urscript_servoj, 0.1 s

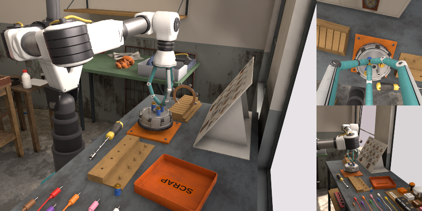R joints 104 26 -86 114 100 -94 -166, 507 9 114, 0 0 -100, -26 -97 0, 7, tips 0 -8 198, 9 5 198, -10 6 198. Torso joints 291. Base. Camera 848 -803 482, -37 84 -40, 91 42 4
servoj([1.8075, 0.4510, -1.4946, 1.9984, 1.7527, -1.6458, -2.8888])
rq_move(245)
set_thumb([0.000, -0.008, 0.198])
set_index([0.009, 0.005, 0.198])
set_middle([-0.010, 0.006, 0.198])
set_torso([0.291])
set_base([0.000, 0.000, 0.0000])

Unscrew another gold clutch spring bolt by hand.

servoj([1.8237, 0.4509, -1.5077, 1.9947, 1.7641, -1.6335, -2.6755])
rq_move(255)
set_thumb([0.000, -0.009, 0.198])
set_index([0.007, 0.004, 0.198])
set_middle([-0.007, 0.004, 0.197])
set_base([0.000, 0.000, 0.0002])
